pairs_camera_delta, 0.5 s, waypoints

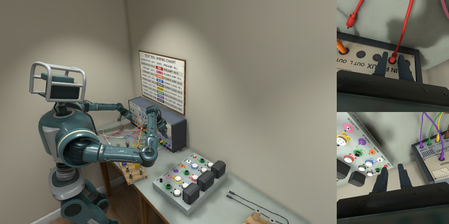R -23 151 1316, 35 75 56, -47 -38 80, 25. L -336 86 1909, 41 61 68, -64 -33 69, 24. Base. Camera 1779, -2 -90 -44

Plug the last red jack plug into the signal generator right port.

R: position x=+0 y=+0 z=+0 | L: position x=-61 y=-106 z=-105 rotation rx=-0.6 ry=-0.2 rz=+1.5
